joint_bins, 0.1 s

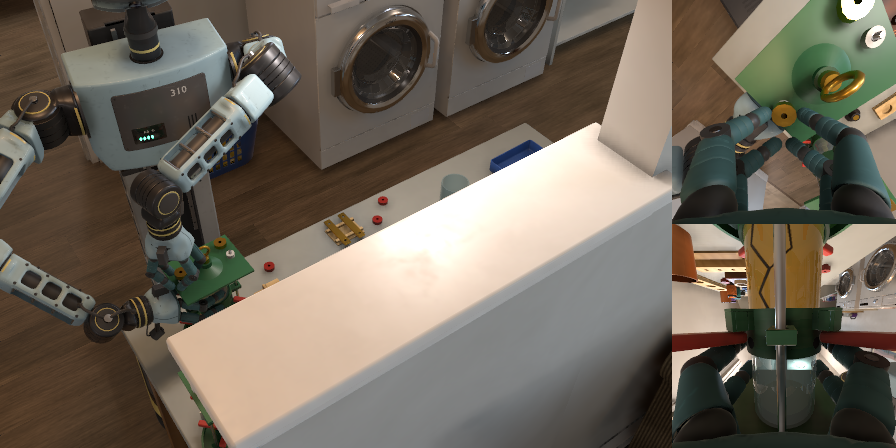R joints 80 49 -116 95 2 48 -33, 415 -36 155, -15 97 -21, -99 -15 0, 68, tips 19 -42 131, 19 43 131, -19 38 131, -19 -38 131. L joints 121 -8 -118 75 -50 71 127, 439 -93 245, 0 0 -100, 52 86 0, 25, tips 18 21 131, 19 -20 131, -19 -10 128, -19 9 128. Torso joints 713. Base. Camera 1429 -202 1343, -64 29 -71, 42 91 -2

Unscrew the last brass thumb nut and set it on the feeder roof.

128 128 128 128 128 128 128 122 128 128 128 128 128 128 128 128 128 128 128 128 124 129 134 129 121 131 89 76 129 127 128 128 129 128 128 126 128 128 130 128 128 128 128 128
